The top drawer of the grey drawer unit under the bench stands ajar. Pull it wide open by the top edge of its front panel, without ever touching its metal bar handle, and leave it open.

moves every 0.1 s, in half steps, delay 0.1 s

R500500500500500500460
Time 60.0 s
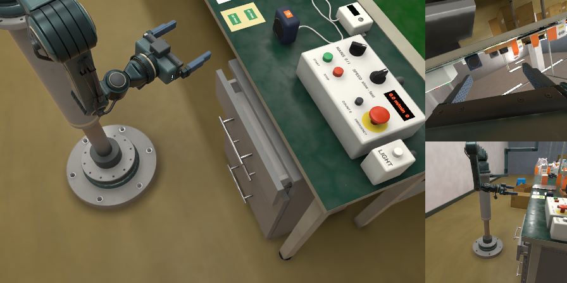C561 R487668414568516572429486570110

R504506493496500499460
R509514484486498498460
R517524470474496495469
R523534458467494494500
R527540451463494493500
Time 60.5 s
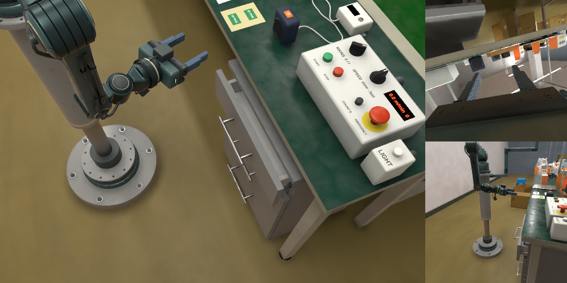C561 R489672408567524571427499569068

R525540450460496493500
R524540448459496492500
R525540447460494493500
R525538447460494493500
R524538445460494493500
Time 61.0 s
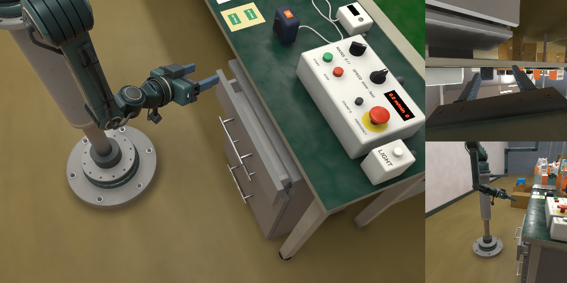C561 R496682395566543562425527561068

R524538445460496493500
R525538444460496493500
R526538445460494493500
R526538445459494492500
R525536447461494491500
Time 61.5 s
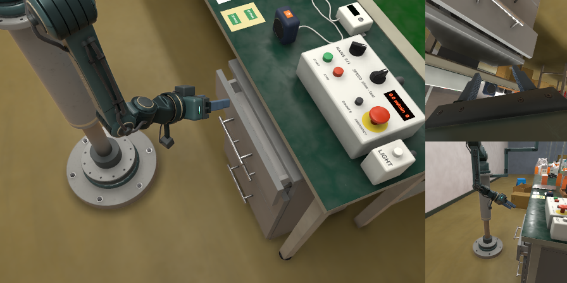C561 R502692381566558548425550543068

R526538445460496493500
R528538447460496493500
R528538449460496493500
R529538448460494493500
R531538449460494493500
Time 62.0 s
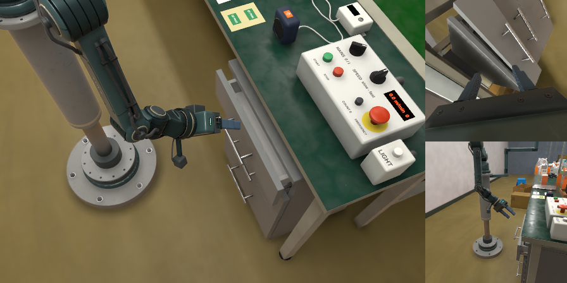C561 R509702368569567529428566519068

R532538451461494491500
R532540454460496490500
R535540456459496492500
R538540462460496493500
R538536467464496494500
